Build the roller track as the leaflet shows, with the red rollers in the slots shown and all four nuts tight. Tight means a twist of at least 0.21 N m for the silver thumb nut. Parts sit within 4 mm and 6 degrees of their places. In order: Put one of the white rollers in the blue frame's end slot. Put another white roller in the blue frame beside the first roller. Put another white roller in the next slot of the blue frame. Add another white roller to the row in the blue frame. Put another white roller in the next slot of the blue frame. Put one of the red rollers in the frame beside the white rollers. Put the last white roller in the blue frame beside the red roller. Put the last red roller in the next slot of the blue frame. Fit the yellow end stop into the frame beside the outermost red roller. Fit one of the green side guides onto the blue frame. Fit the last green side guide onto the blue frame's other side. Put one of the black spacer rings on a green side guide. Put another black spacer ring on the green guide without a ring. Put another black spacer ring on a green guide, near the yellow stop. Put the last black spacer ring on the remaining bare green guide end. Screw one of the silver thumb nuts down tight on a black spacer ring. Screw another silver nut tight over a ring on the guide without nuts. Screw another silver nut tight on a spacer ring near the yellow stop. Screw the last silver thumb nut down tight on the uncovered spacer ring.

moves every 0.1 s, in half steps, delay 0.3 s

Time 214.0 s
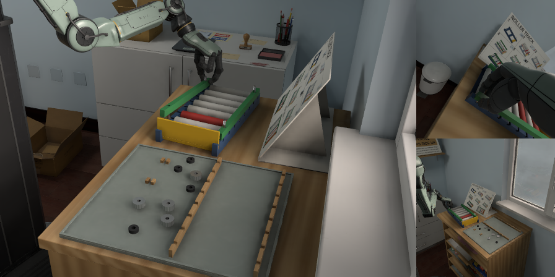C530 R503649620503599490592493462014t519539649i532573651m507573651r486551568e406601578

Rt500490500i500508499m501508499r500498507
Rt500493501r500497508
Rt500498501r500499507
R499500502t500501500r500500505
R499496502
R498476499m500499500r500500502
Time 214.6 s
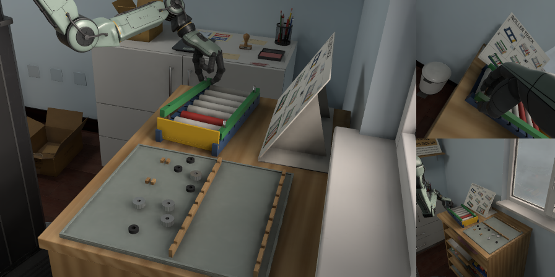C530 R503649620503599490592493462032t519530649i531581650m508581650r486548575e406601578

R498454495i500499500
R490442475
R479440450
R469462426
R461486409
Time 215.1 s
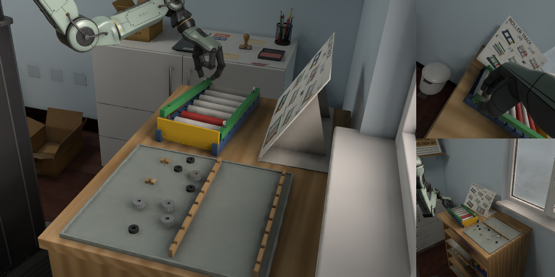C530 R502641618504599490592493462030t519532649i531581650m508580650r486549579e405601577

R457500398
R457500398
R458500401
R458500401
R457500400497500501500
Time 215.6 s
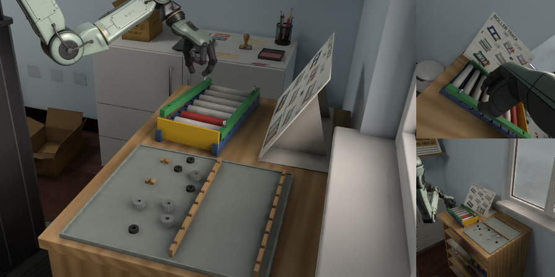C530 R493635596504600491592493462029t519532649i531580650m508580650r486549579e392609562

R458498401
R459498399497502501500
R458500401
R459502408
R464508417
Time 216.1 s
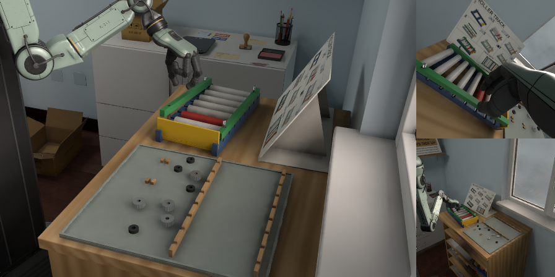C530 R482635568504599491592493462029t519532649i531580650m508580650r486549579e376613549

R476524442
R488538470
R494544488
R499540497
R500522500
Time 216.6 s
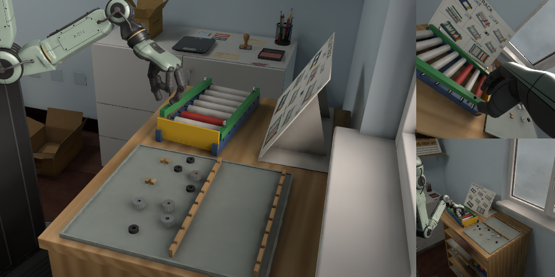C530 R472638547503599490592493461029t519532649i531580650m508580650r486549579e362613545

R500506500
hold
Rt500501500i500498500m500498500
Rt500505500i500495500m500494500
Ri500495500
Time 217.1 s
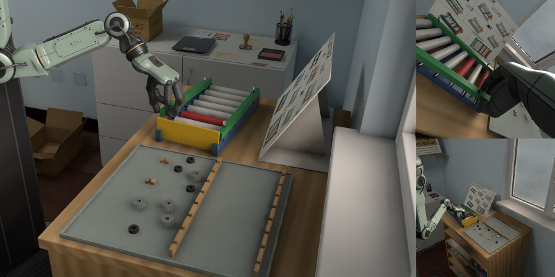C530 R472645546503599490592493461029t519532649i531580650m508580650r486549579e360613544

R499500502t500504500i500495500m500494500
Rt500504500i500495500m500494500
R500500500t500504500i500495500m500494500
Rt500504500i500494500m500499499
Rt501500500i500499500m500498499
Rt501511497i499495498m500493497r500500499
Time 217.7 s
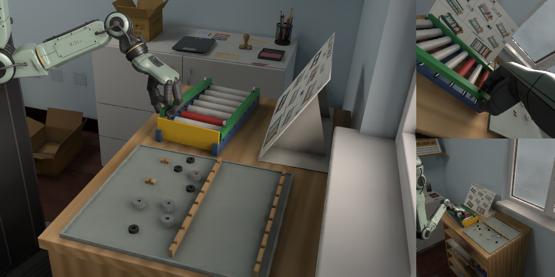C530 R472645547503599489592493461015t519538649i531573650m508572651r486549579e360613544

Rt502522493i498489496m499487495r500500496
Rt503529488i497485494m499484492
Rr500500496
Rt503529488i497485494m499484492r500500497
Rt503528489m498484493r500500497
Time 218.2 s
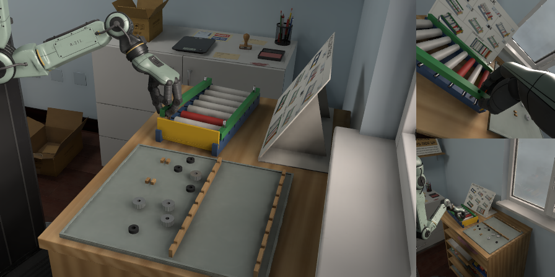C530 R472645546503599490592493461010t519541648i531570650m508570650r486549576e360613544

Rr500501497
R500500500
R504502497r500501497
R510504494
R515506492r500501497
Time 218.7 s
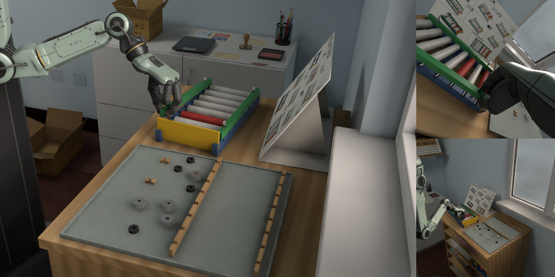C530 R472645546503599489592493461010t519541648i531570650m507570650r486550571e360613544

R520508490
R523512489501500498500t504532488i498489496m500488494r500501498
R524514487i498489496m500488494r500501499
R524516487
R523518489
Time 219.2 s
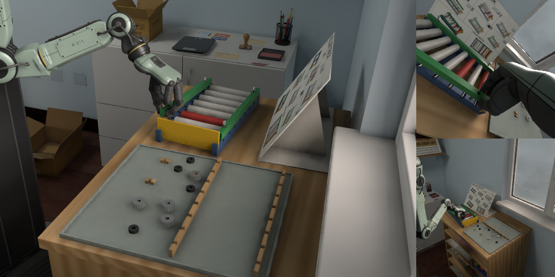C530 R474645546503599490592494462010t518536649i530565648m507565649r486551568e362613545

hold
R520516490
hold
hold
R507512494
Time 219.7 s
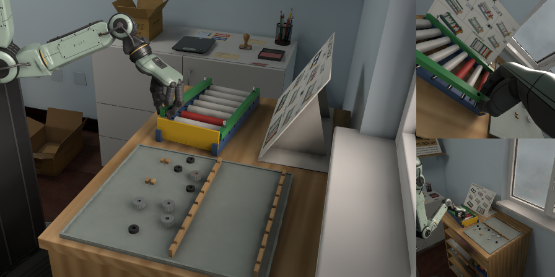C530 R475646546502600491592494461010t518532649i529561647m508561647r486552567e363614545

R496510500
R485510504
R474510508i498491496
R470510512t504532488i498488494m499487493
R468510511t503528489i497484493m499483491
R473510511t504527489i497484494m499483492
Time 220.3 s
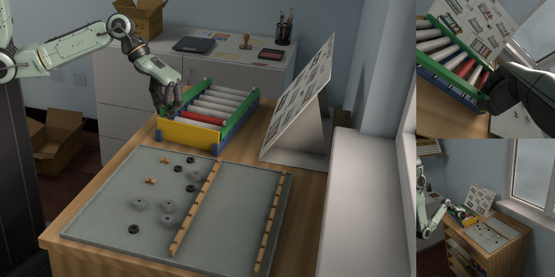C530 R472646546504599490592492461010t519540649i531569650m508569650r486552567e359613544

R480512510
R492512503
R508512497
R524512491
R535512486
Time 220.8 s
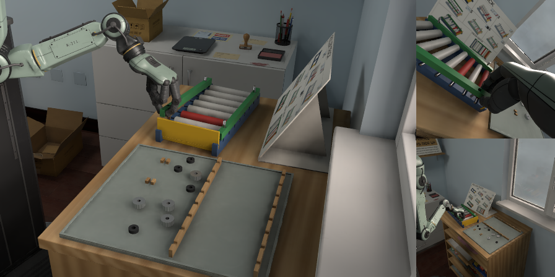C530 R471645547505599490592491461010t520545647i531574651m509574651r486552567e357613543

R531512486
hold
R506512496t504535487m499490495
R488510503
R474510508
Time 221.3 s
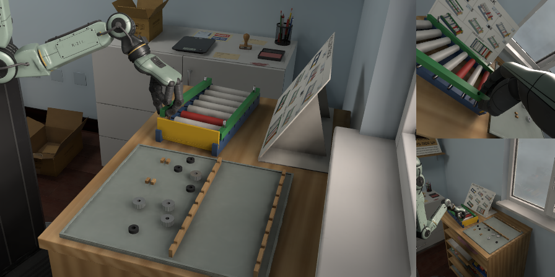C530 R474645546503600491592494462010t518534649i529563648m508563648r486552567e362613545

R465510512t504531489i498488495m498487493
R468510511t503528491i498484494m497483492
R475512510t503527490i498483494m497482493
R492512503
R506512496
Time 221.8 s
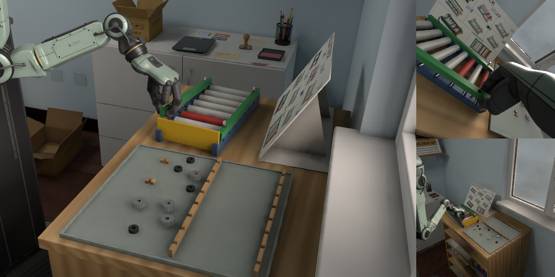C530 R471645547505599490592491461010t520545647i531573651m509574651r486552567e357613543

R522512491
R534512485
R531512486
R524512487
R507512494
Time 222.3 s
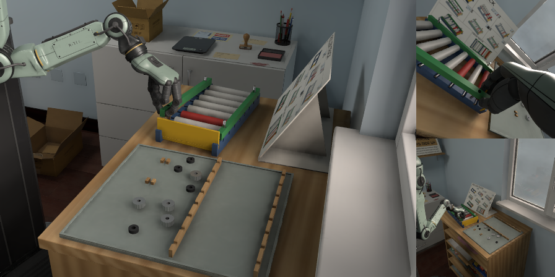C530 R473645546503599490592493462010t518537649i531566649m507566649r486552567e361613545

R488512503t505536487
R474512508
R465512512t504532488i497488495m500487492
R468512511t503528490i496484494m500483491
Rt504527489i497483494m500482492
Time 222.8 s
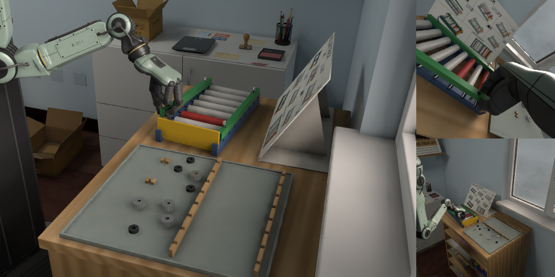C530 R473645546504599490592492461010t519540648i531569649m507569650r486552567e359613544

R490512502
R506512496
R522512491
R533512487
R533512487
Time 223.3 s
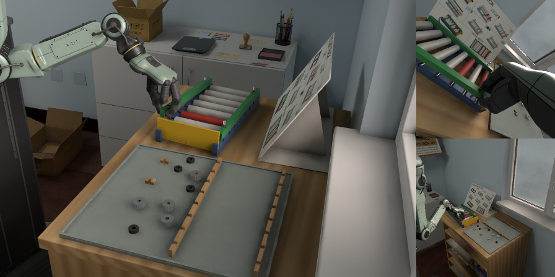C530 R472645547505599490592491461010t520544648i532573651m509573651r486552567e358613544

R526512488
R512512494
R498510499i498492497
R493508501
R488508501i497490496
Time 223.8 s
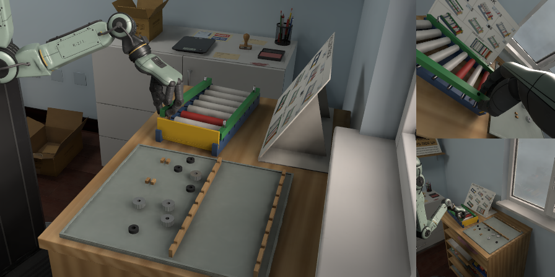C530 R474645546503600491592494461010t519534649i530563648m508563648r486552567e362613545

R490508502t504533488
Rt503530489i497486494m498485492
hold
hold
R496506500t502515496i499492497m500492496
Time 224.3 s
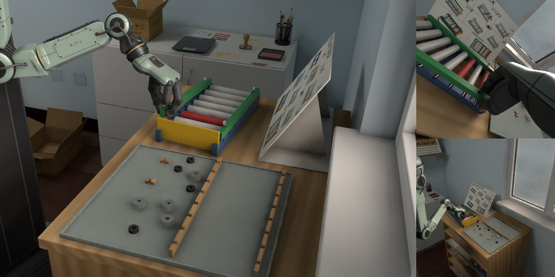C530 R473645546504599490592492461010t519539649i530568650m509568650r486552567e359613544

R496500500t501500500i499500500m501500500
R496482500t500499500i500501500m501500500
R497462505m500500499
R507452528499500497500t500499500i500500499m500499499
R517456552497500492500t500499500m500500499
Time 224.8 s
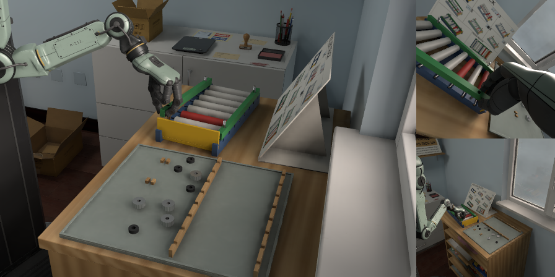C530 R473644546504599490592493461013t519538649i530570650m508570651r486552567e360613544

R527478575496498489500t500496500i500506500m500507500r500498505
R534496587495498487500t500494500i500510501m500510501r500499506
R536504592496500485500t501491500i500512501m500512501r500499506
R534504591498500486500t501494500i500509500m500509500r500499507
R533504591498498486500
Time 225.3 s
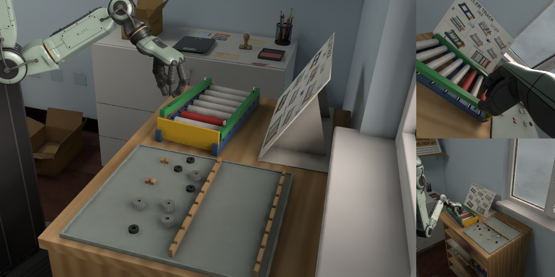C530 R478635562512598487591484462022t519534649i531575650m508575649r486550571e368614546

R534504591496498485500m500502500r500499504
R533504593498498486500r500499502
R533504593498498486500
R534504591496498485500
R533506589498500486500t500501500
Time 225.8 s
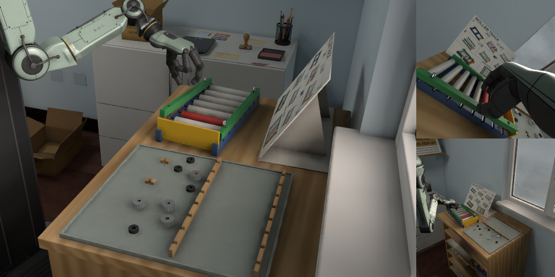C530 R490636590527595483588468464037t520528649i531584650m508584650r486548579e379613554

R528518573499500488500
R522534552499498493500
R512546526500498496500
R506552505
R504544497
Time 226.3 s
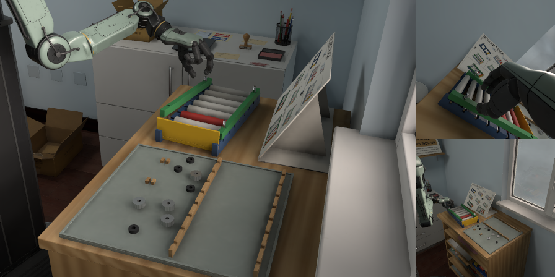C530 R497641609537591480584458465036t520529649i531584650m508584650r486548579e389609567

R501534498
R498528499
R498526499
R501514498
R501504498
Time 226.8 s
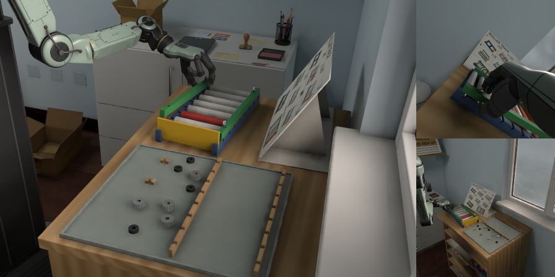C530 R498652610538591480584458465036t520529649i531584650m508584650r486548579e389609567

hold
Rt500502500i500499500m500498500
Rt500505500i500496500m500495500
Rm500495500
Rt500504500i500496500m500495500
Rt500504500i500496500m500495500
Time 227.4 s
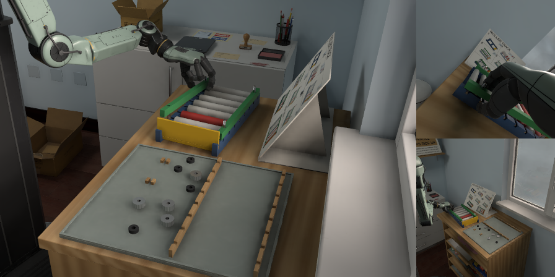C530 R498654610538591480584458465032t520531649i531582650m508582650r486548579e389609567

Rt500504500i500496500m500495500
Rt500504500i500496500m500495500
Rt500504500i500496500m500494500
Rt499504500i500496500m500494499
R499502502t499504500i500496500m500493499
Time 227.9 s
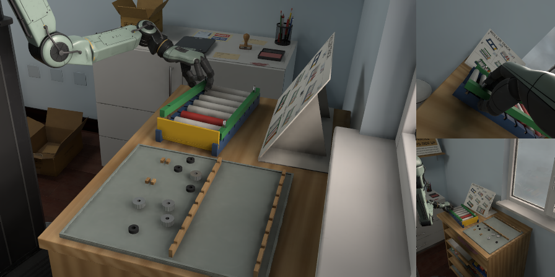C530 R498654610538591480584458465019t520537649i531576650m508575650r486548579e389609567

Rt500499500i500495500m500496499
Rt500506498i500498499m500496498
Rt502518494i499493497m499491495r500501497
Rt503528489i498488495m499486493r500500496
Rt503530488i497487495m499485493
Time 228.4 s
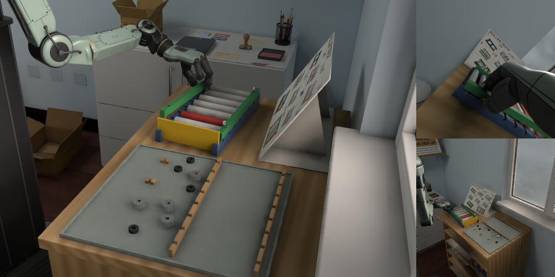C530 R499653610538590480584457465014t520539649i531572650m508572651r486548579e389609567

Rr500500497
Rt503528489r500500497
Rr500500497
Rr500501497
Rr500501497
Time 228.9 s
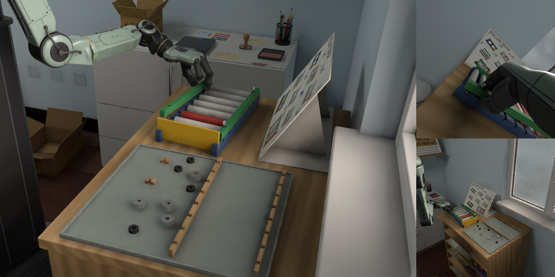C530 R498654610538590480584457465011t520542648i530571649m508572650r486549574e389609567

R505502498
R511500496r500501497
R515498496
R519496493
R519494491t503530488i499490496r500502499
R519490491m499490495
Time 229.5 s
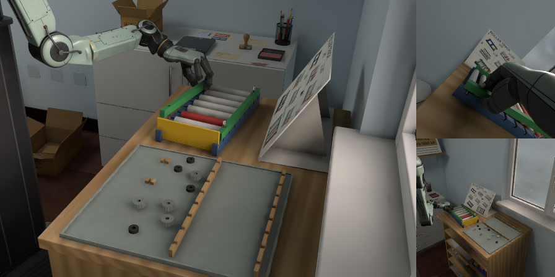C530 R499654610538590480584458466011t520540648i530570649m508570649r486550569e389609567

R519486491t504532488i499491497m499489495
R519482491
R519478491
R519476493
R515474492
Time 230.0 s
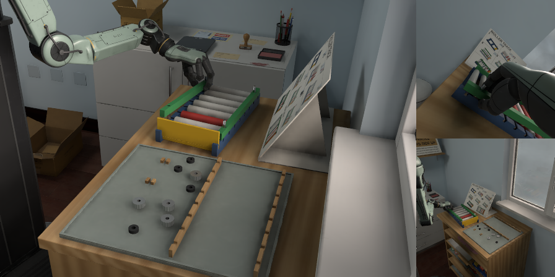C530 R500653609536591481585459466011t519536649i530566648m507566648r486552567e390609567

R512472493t503536487i499493497
hold
hold
hold
R502474496
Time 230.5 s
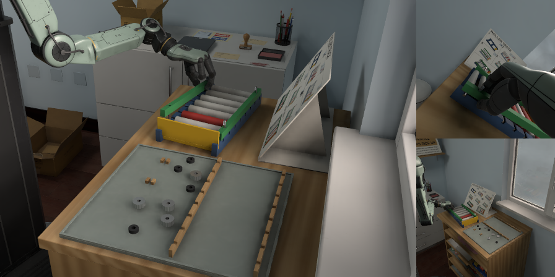C530 R501652609536591481585459466012t521534650i530566648m507565648r486552567e390609567

R496474500
R490474502
R488474503
R484474506
R481474507
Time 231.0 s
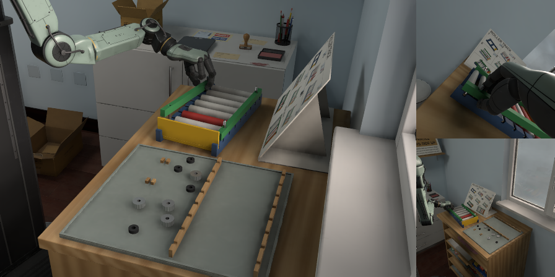C530 R501652609537591480584459466013t522536650i530568649m508567649r486552567e390609567

R484478506
R484478506
R486482507
R488486506
R491492505
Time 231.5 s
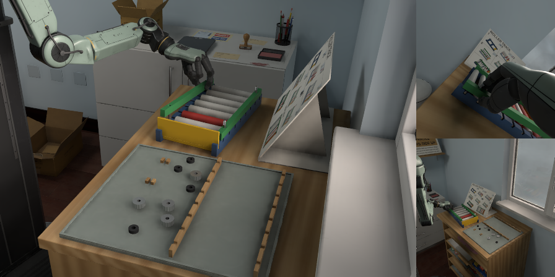C530 R499652610536591480584459465011t521545648i531575651m508574652r486552567e389609567

R494498504
R496504503
R499508502
R499508502
R499508502
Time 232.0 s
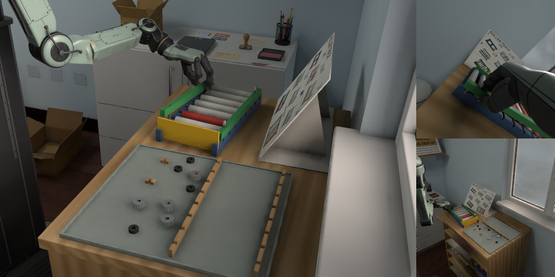C530 R498652610537591480584458465011t520546647i531576651m508575652r486552567e389609567

R500508500
hold
Rt502518493i498486495m499485493
R499504502t501506498i499495499m500495498
R499498502t500499500i500501500m500501500
R499480502
R497458501i500501500
R495430497500500500500t500500499m500500499
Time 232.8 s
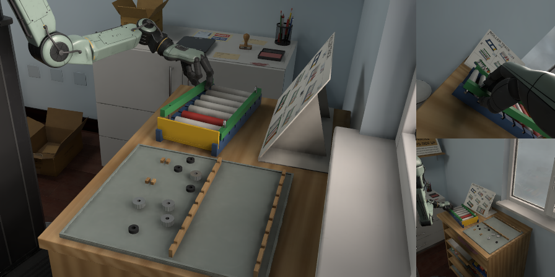C530 R498652610537591481584458465013t520545647i531577651m508577652r486552567e389609567

R491418487500500504500t499496501i500494499m500495498r500496512
R484438455504502515500t499495502i500490499
R479468424506504525500t499495502m500497499
R475486408509502528500i500493499
R472492405509502528500i500494500
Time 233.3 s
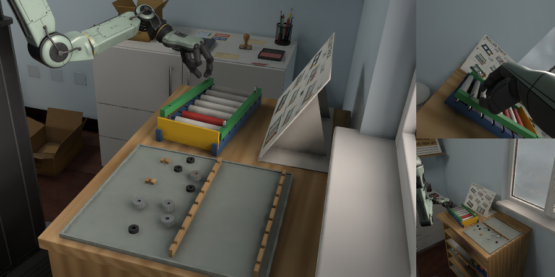C530 R496636606533593482586463464013t520541648i531572651m508573651r486548577e388610565

R470494404507504528500i500494500
R469494406505504527500t501507498i499498499m500496499
R467496409503502517500t502519494i498494496m500490496r500501498
R464498408501500507500t500504500i500499500m500497500r500500501
R461498409t499499502m500497501r500500501
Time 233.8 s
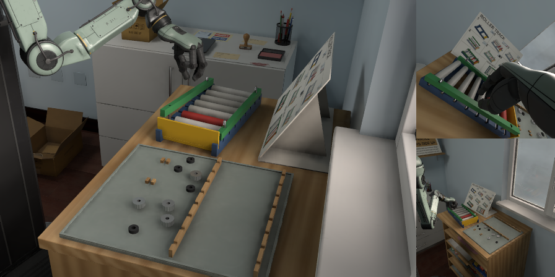C530 R487634580507599489591490461009t519540649i531562650m508572650r486548579e384612555

R459498408499502502500t499498502m500498502
R461500413t500503500m500496500
R468500427t500505500m500496500
R482500458t501508498i499496499m500497499r500500499
R493502486t502518493i498491496m499492495r500500497
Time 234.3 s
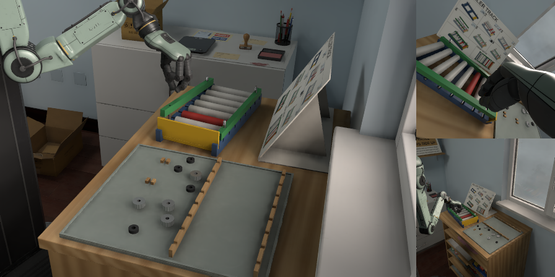C530 R477633557503600491592494460000t519546649i531562650m508565650r486548580e370614546

R495508487t504528487i496486493m499487492r500500496
R492516479t503521491i497490495m499490495r500500496
R492524483t502511496i499494498m499495498r500500497
R497526492t501503498i500498499m498499500r500500497
R498516499t500498500i501500500m499501501r500501497
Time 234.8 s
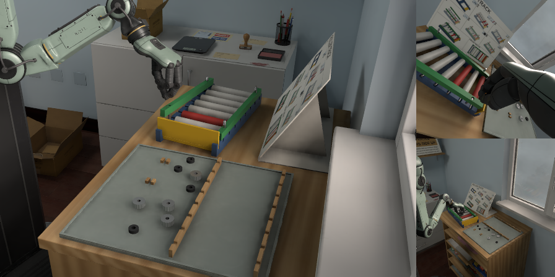C530 R473635547503599490591494460000t519552647i530561649m509561648r486548576e364614545

Rm500501501r500501497
Rr500501498
hold
R500500500t500501500r500500501
R500504500i499499500
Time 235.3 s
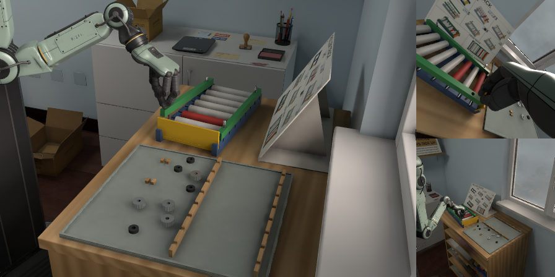C530 R472639546503599490591493460000t519550647i531562650m507562649r486549572e362613545

R502508501
R500510500r500500501
R500510500m500499500
R499510497t500502500
R499516497t501505499i499495499m500498499r500500501
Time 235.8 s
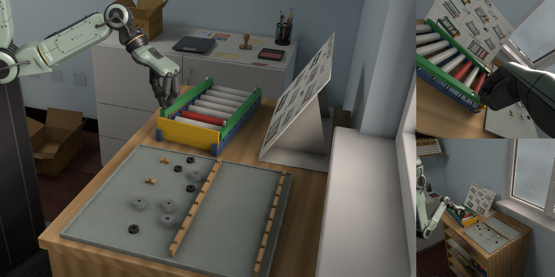C530 R472640546503599490591493460000t519550648i531562650m507562650r486549572e362613545

R499520497
R497524496r500500502
R500530496
R498534495
R495538496t501508498i499497499
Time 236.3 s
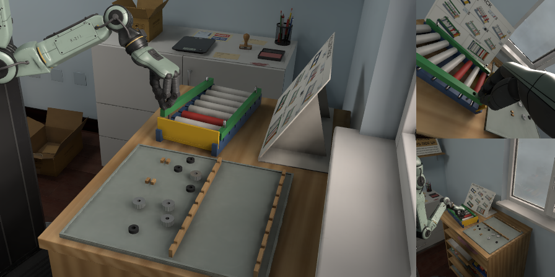C530 R472640546504599490591492460000t519549648i531560650m507561649r486549574e361613545

R497542496
R498544495t501509497m500498499r500500499
R502512496t501507498i499498499
R497502501
R496502503t501508497i499497498
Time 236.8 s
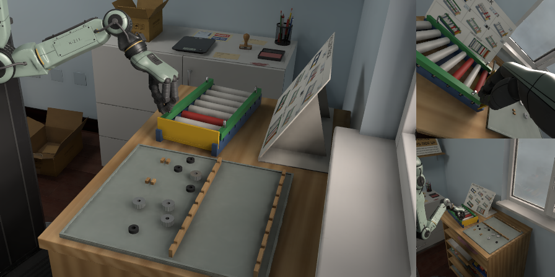C530 R472646545503599490591494460000t519550648i531560650m508561649r486550575e359613544

R500504500i499498499m500497499
Rt502509497
Ri500499499r500501497
Rt501502499i501502500m501500500
Rt501501499i501503500m500501500r500500499
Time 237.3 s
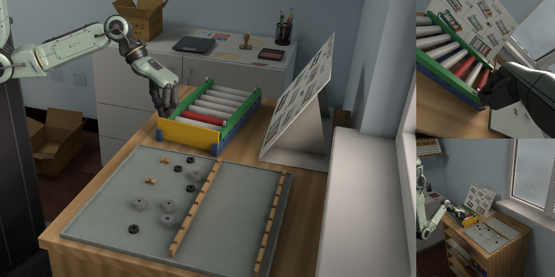C530 R472647545503599490591493460000t519549648i530558650m508560649r486549574e359613544

Ri501503500r500499502
R500500500t500503499i501503500m499500500
R500496500i501503500m500499500
R500482500i501503500
R500468500i501503500
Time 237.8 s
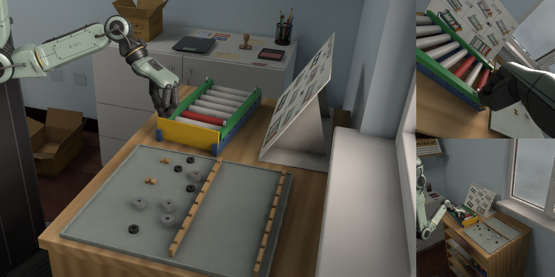C530 R472647545503599490591493460000t518548648i530558649m508561649r486549573e359613544

R500454500i501503500
R500450500i501503500
R500458500i501503500
R500472500i501503500
R500486500i501503500
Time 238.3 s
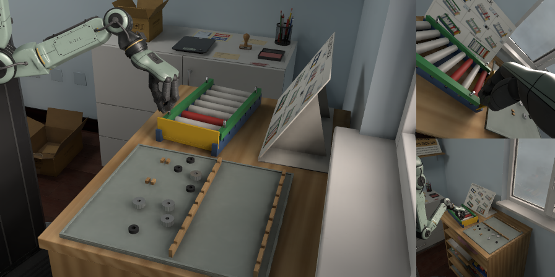C530 R472638545503599490591493460000t518548648i531558649m508561649r486549574e362613545

Ri501503500
Ri501503500
Ri501503500
Ri501506501
Rt500494502i502518505m499495495
Rt500475504i501539505m498486477r500500501
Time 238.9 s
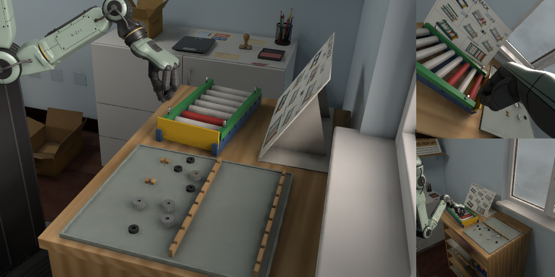C530 R472634545503599490591493460000t518548648i531558649m508561649r486549574e363614545

Rt497452502i494554501m498486457r500499503
Rt501455499i492545497m500498451r500499505
Rt502467496i491531494m501504469r500499505
Rt502481496i494516495m502504488
Ri496509497m501502496
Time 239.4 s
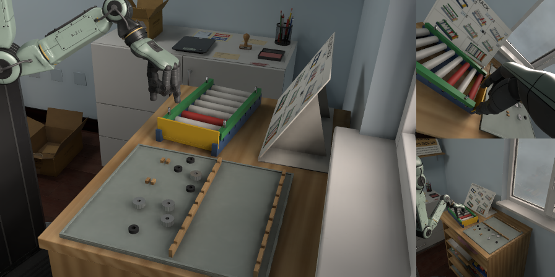C530 R472634545503599490591493460061t518501651i525613652m506548598r486548578e363614545

Rm501502497
hold
R502502496t500503501i499495501
R508502488t500507501i499490501
R512502479501500498500t500510501i499490501
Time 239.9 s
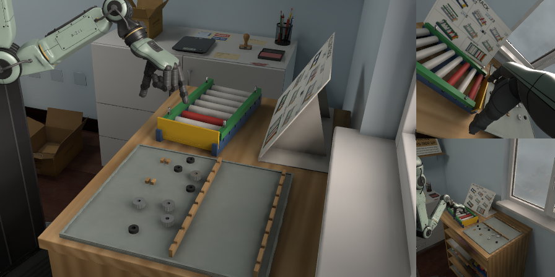C530 R472634545503599490591493460082t519487647i520625649m508552590r486548580e363614545

R511504476t500511500i500491500
R511506476t500510500i500491500
R515506472503500499500t500510500i500490500
R518506466t500510500i500490496
R520506463t500510496i500490490
